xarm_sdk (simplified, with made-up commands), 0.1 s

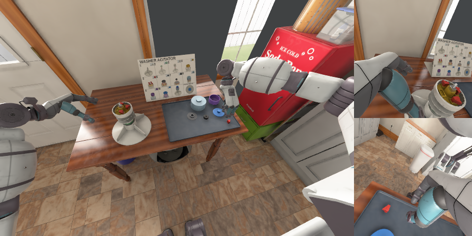R 566 -446 864, -1 1 -100, -98 18 1, 12, tips 21 35 153, 23 81 155, 8 55 93. L 722 267 959, 1 -70 -71, -100 -1 0, 119, tips 21 14 152, 30 -130 154, 6 -130 154. Base. Head -17 51. Camera 202 -23 1402, 60 -19 -78, -30 -95 0
right.set_servo_cartesian([566.0, -446.1, 863.6, 179.2, 0.6, -100.3])
right.set_gripper_position(87)
right.move_thumb(21.4, 35.1, 153.2)
right.move_index(23.3, 80.7, 154.9)
right.move_middle(8.4, 54.6, 92.8)
left.set_servo_cartesian([722.4, 267.1, 959.0, -180.0, -44.6, -89.6])
left.set_gripper_position(850)
left.move_thumb(21.4, 13.6, 151.9)
left.move_index(29.9, -129.6, 153.6)
left.move_middle(5.8, -130.2, 154.5)
base.move(0.0, 0.0, 0.0)
head.move(-17.4, 51.3)

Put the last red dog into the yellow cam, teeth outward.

right.set_servo_cartesian([559.9, -473.7, 844.0, 179.6, 0.0, -95.4])
right.set_gripper_position(89)
right.move_thumb(21.2, 35.2, 153.2)
right.move_index(23.4, 80.8, 154.9)
right.move_middle(8.4, 54.7, 93.0)
left.set_servo_cartesian([722.6, 267.0, 959.0, -180.0, -44.6, -89.6])
left.move_thumb(21.3, 13.5, 151.9)
left.move_middle(5.8, -130.1, 154.5)
